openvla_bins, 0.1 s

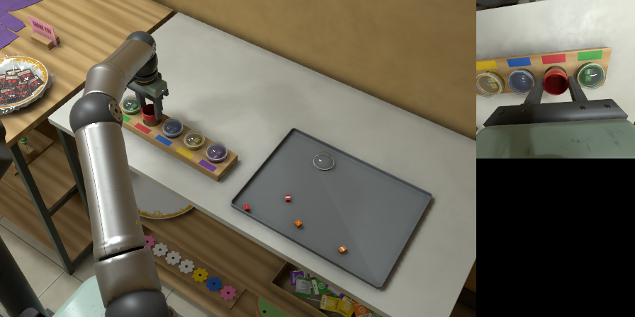R -243 -134 1553, -1 64 77, -81 -45 37, 49. Base. Camera 1181, 1 -64 -77

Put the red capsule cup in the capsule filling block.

128 131 131 128 128 128 99 128 128 128
